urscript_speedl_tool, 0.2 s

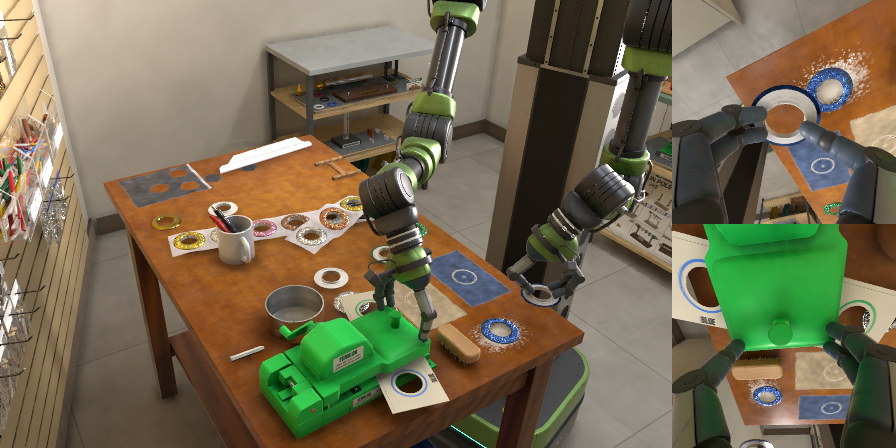R 131 741 872, 0 100 0, -56 0 83, 88, tips 0 -53 145, 12 53 146, -12 52 147. L 403 748 953, 1 100 -1, -100 1 -3, 31, tips 0 24 129, 12 -24 131, -12 -23 131. Base. Camera 827, 1 53 85, 100 -1 0

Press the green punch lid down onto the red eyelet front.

speedl(in_tool([-0.006, 0.005, 0.054, 0.00, 0.00, 0.00]), a=5) # right
rq_move(77) # right
set_thumb([0.000, 0.000, 0.000]) # right
set_index([0.000, 0.000, 0.000]) # right
set_middle([0.000, 0.000, 0.000]) # right
speedl(in_tool([-0.002, 0.000, -0.001, 0.00, 0.00, 0.00]), a=5) # left
rq_move(222) # left
set_thumb([0.000, 0.000, 0.000]) # left
set_index([0.000, 0.000, 0.000]) # left
set_middle([0.000, 0.000, 0.000]) # left
set_base([0.000, 0.000, 0.00])
